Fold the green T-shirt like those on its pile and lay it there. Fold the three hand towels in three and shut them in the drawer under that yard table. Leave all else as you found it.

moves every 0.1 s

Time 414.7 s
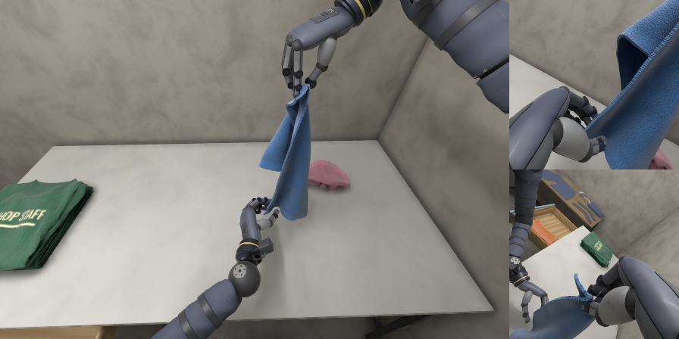C545 R522548354486599497403486479000t518535625i522551626m503546625r487547622l473549610e594536308 L513636347567532567562526426020t515470624i521435625m504436625r487439622l472436609e436635244 E500545

Lt500496500i500504500m500504500r500506500l500504500
Lt499496500i500504500m500504500l500504500
Lt499495500i500504500m500504500r500505500l500504500
Lt500495500i500505500m500504500r500506500l500504500
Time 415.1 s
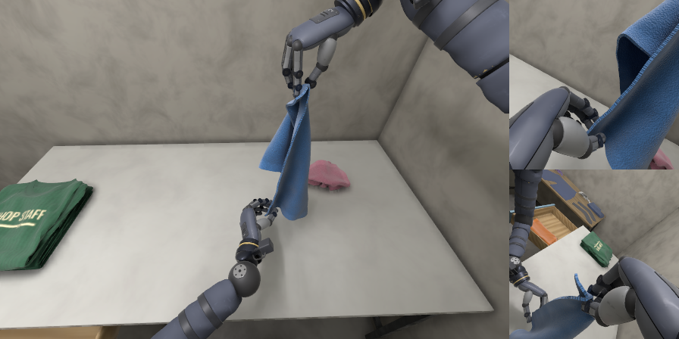C545 R522548354486599497403486479000t518535625i522551626m503546625r487547622l473549610e594536308 L513636347567532567562526426010t515465625i521440625m504440625r487445622l472441609e436635244 E500545

Lt500495500i500505500m500504500r500506500l500504500
Lt500495500i500505500m500504500r500506500l500504500
Lt500495500i500505500m500504500l500505500
Lt500494500i500506500m500505500l500505500
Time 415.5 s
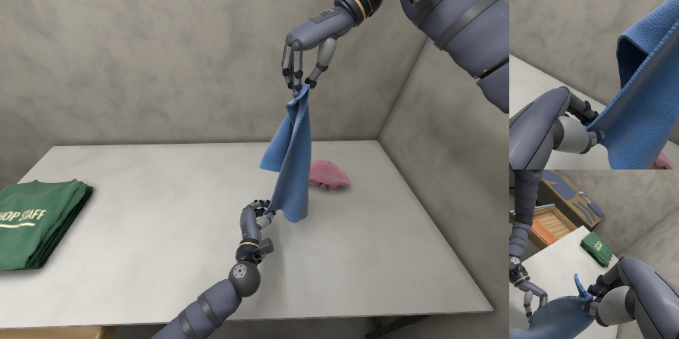C545 R522548354486599497403486479000t518535625i522551626m503546625r487547622l473549610e594536308 L513636347567532567562526426002t515461625i521444626m504445625r487452622l472446609e436635244 E500545

Lt500492499i500507499m500505500l501505500
Lt500495499i500508498m500506500
Lt500496498i499506498m500507499
Lt500493498m500503498l500501500
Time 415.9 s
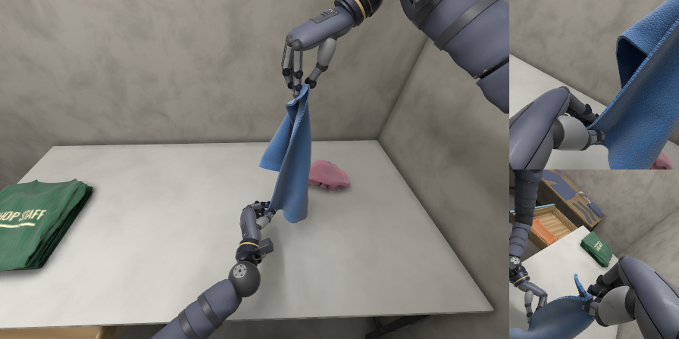C545 R522548354486599497403486479000t518535625i522551626m503546625r487547622l473549610e594536308 L513636347567532567562526426001t515463626i522447626m504447627r487453622l473451609e436635244 E500545

Lt501480493i499510496m500505496
Lt503468488i498516494m501507495
Lt504462482i498520491m501511494
Li498521491
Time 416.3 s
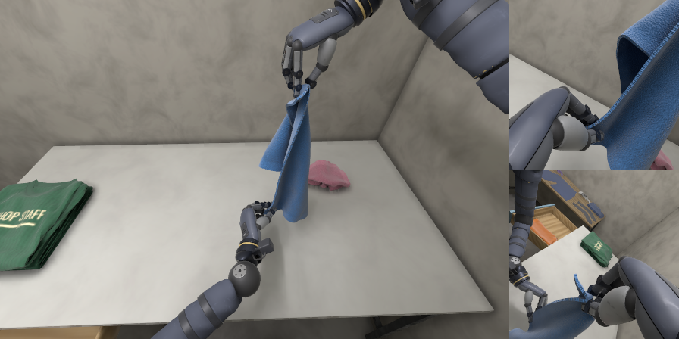C545 R522548354486599497403486479000t518535625i522551626m503546625r487547622l473549610e594536308 L513636347567532567562526426000t514460626i519447626m504447626r487453622l472451609e436635244 E500545

Lt505464483
hold
hold
hold
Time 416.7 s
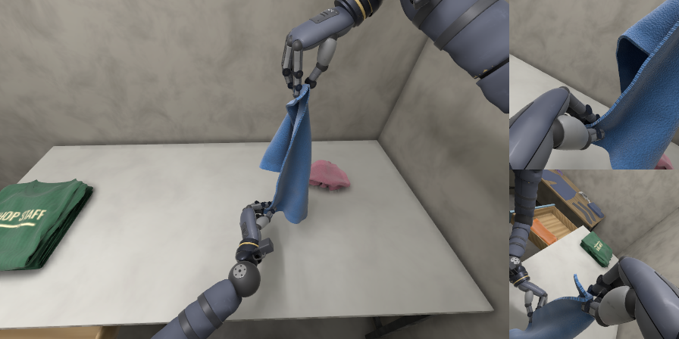C545 R522548354486599497403486479000t518535625i522551626m503546625r487547622l473549610e594536308 L513636347567532567562526426000t516459625i523447627m504447626r487453622l472451609e436635244 E500545

hold
hold
hold
hold
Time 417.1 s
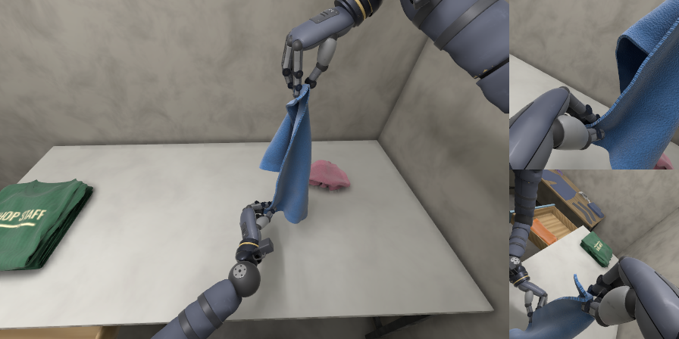C545 R522548354486599497403486479000t518535625i522551626m503546625r487547622l473549610e594536308 L513636347567532567562526426000t516459625i523447627m504447626r487453622l472451609e436635244 E500545

hold
hold
hold
hold
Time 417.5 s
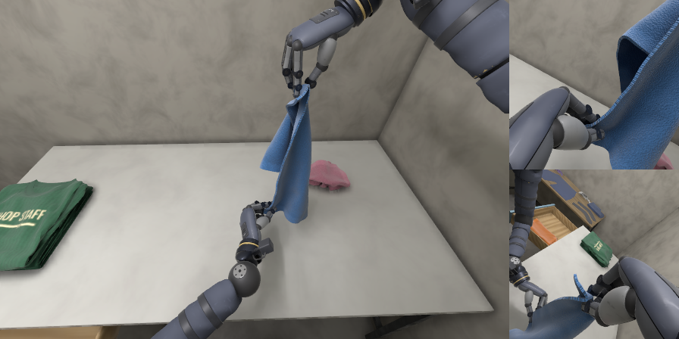C545 R522548354486599497403486479000t518535625i522551626m503546625r487547622l473549610e594536308 L513636347567532567562526426000t516459625i523447627m504447626r487453622l472451609e436635244 E500545

hold
hold
hold
hold
hold
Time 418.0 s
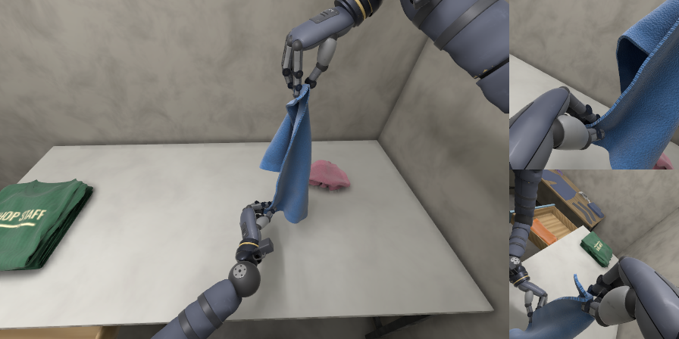C545 R522548354486599497403486479000t518535625i522551626m503546625r487547622l473549610e594536308 L513636347567532567562526426000t516459625i523447627m504447626r487453622l472451609e436635244 E500545

hold
hold
R501500500500502500500 L496498503500501502500
R503500500500505500500 L492496505500502503500
R505500500500508500500 L488493508500503505500
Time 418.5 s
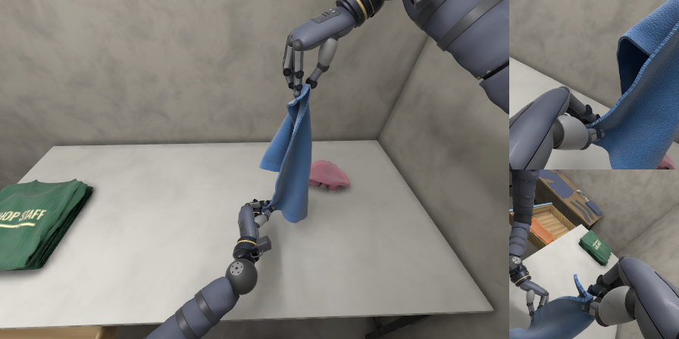C545 R522548354486599498403486482000t518535625i522551626m503546625r487547622l473549610e596536307 L511636348567534566561527425000t516459625i523447627m504447626r487453622l472451609e434635245 E500545

R506500500501511500500e516498490 L486491511499504507500
R507500499501513500500e518497488 L483490513499505508500
R508500499500514500500e518498487 L481488513499506508500
R508501500500514501500 L481488514499506508500
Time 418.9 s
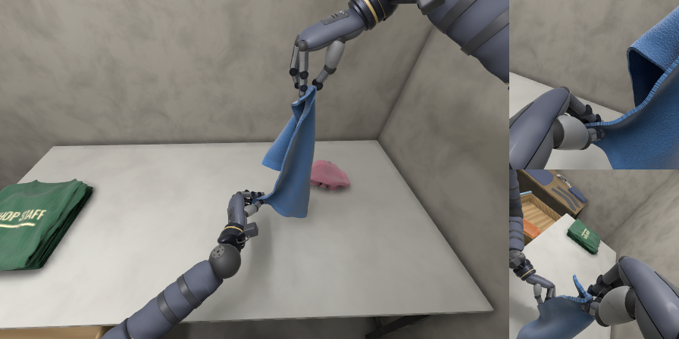C545 R525548354486599501401486501000t518535625i522551626m502546625r487547622l473549610e603535302 L504632353567542561551532421000t516459625i523447627m504447626r487453622l472451609e423631253 E500545

R507502501501514501500 L481488514499506509500
R507503500501514500500 L481488514499506509500
R507503500500514500500 L482488514499505508500
R506503500500514501500 L482487514499505508500
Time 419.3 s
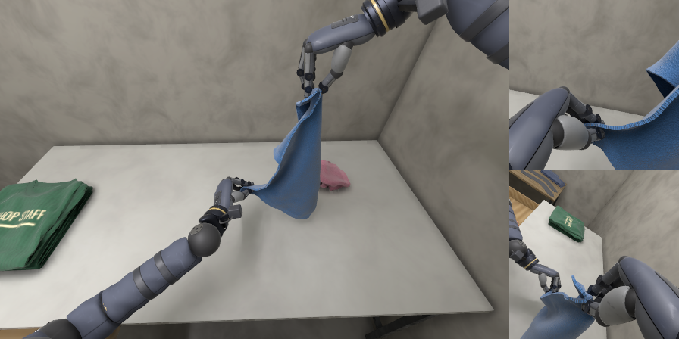C545 R529549355486599505404485522000t518535625i522551626m502546625r487547622l473549610e610535297 L495627359566552554540537416000t516459625i523447627m504447626r487453622l472451609e411623263 E500545

R505503500501515501500 L482487513499506509500
R505505501501515500500 L483488513499506509500e473471523
R505506501500514500500 L483488514499506509500
R505506501500514500500e509495489 L483487514499506509500
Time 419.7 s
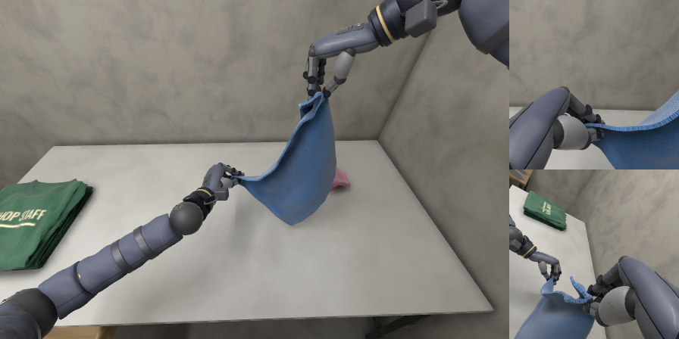C545 R531552355486599509411484543000t517535625i522551626m502547626r487547622l473549610e615535293 L488622365563561548527540413000t516459625i523447627m504446626r487453622l472451609e400611273 E500545

R505506501501514500500 L484487513499506509500
R504507500501514500500 L485488513499505509500
R504508501500515501500 L485488513499505508500
R504509502500515501500 L485487513499506508500
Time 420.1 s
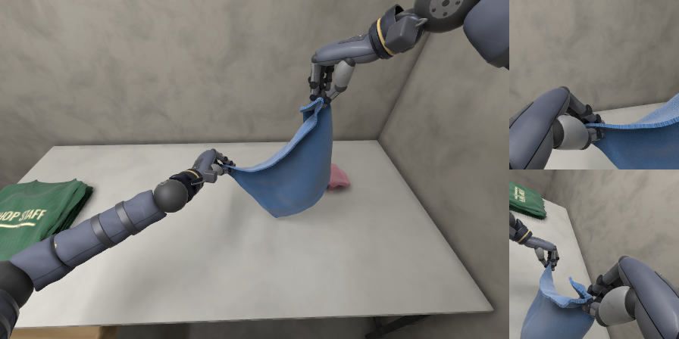C545 R533555356488599512423483562000t517535625i522551626m502547626r487547622l473549610e618534289 L480617371558570542514542410000t516459625i523447627m504446626r487453622l472451609e392599279 E500545

R503510501500514500500 L485487513499506509500
R503511501501514500500 L485488513499505509500
R502511502501514500500 L486488512499505509500
R502512502500515500500 L487488512499506509500
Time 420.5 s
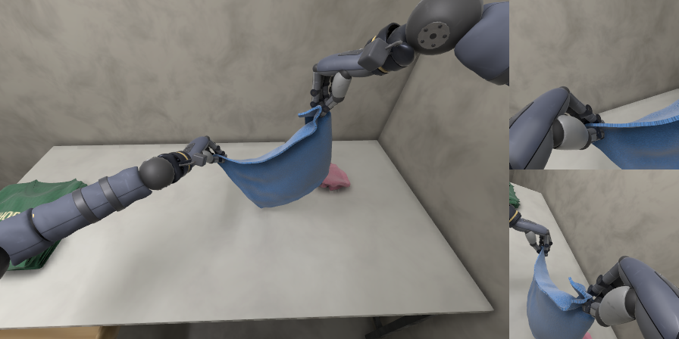C545 R534560357490598515438482577000t516535625i522551626m502547626r487547622l473549610e619533287 L474612376551578536501541409000t516459625i523447627m504446626r487453622l472451609e387586285 E500545

R502513502500515500500e499494499 L487488512499506508500
R501514502501514500500 L487488512499506508500
R500513502501514500500 L488488512499506509500
R500515502500515501500 L489489512499505509500
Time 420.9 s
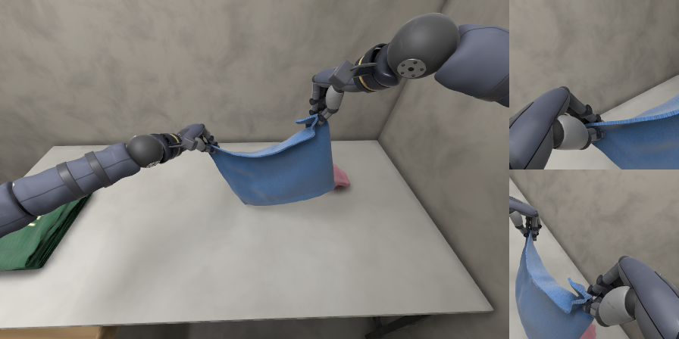C545 R535566358494598518457481588000t516535625i522551626m502547626r487547622l473549610e618532288 L468607381543585530487539409000t516459625i523447627m504446626r487453622l472451609e385573289 E500545

R500515502500515501500 L489489512499505509500
R500516502500514500500 L489489511499506509500
R499517503500514500500 L489489511499506509500e503476508
R499517503500515500500 L490489511499505508500e505477509
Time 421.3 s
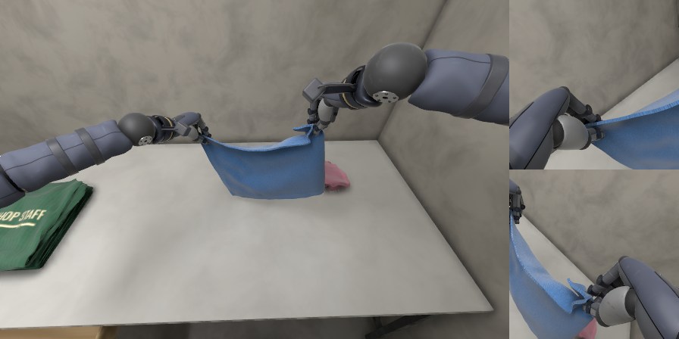C545 R535573359497598519478481596000t516535625i522551626m502548626r487547622l473549610e615532291 L462602386534591526474535410000t516459625i523447627m504446626r487453622l472451609e386563292 E500545

R499517503500515500500 L490488511499505508500e505482507
R499518503501514500500 L490489511499506509500
R498518503501514500500 L491489511499506509500
R498520503500515500500 L492489511499506509500
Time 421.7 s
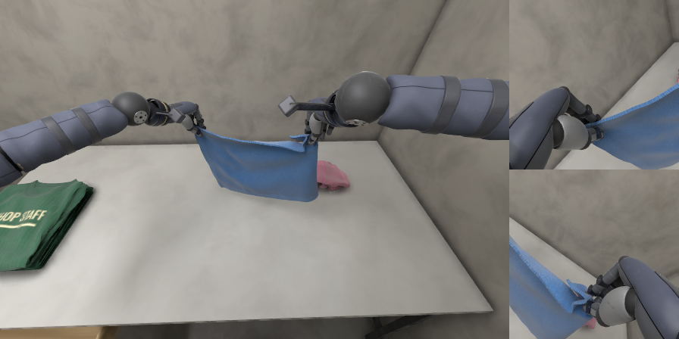C545 R534582361501598520499480598000t515536625i522551626m502548626r487547622l473549610e610534297 L458598391524595521462529412000t516459625i523447627m504446626r487453622l472451609e389557295 E500545

R497519504500515501500 L492489511499505509500
R497518504500513501500 L493490509499505508500
R497516503500511500500 L494491508499504507500
R498512501501509499500e487501509 L495492506500503506500
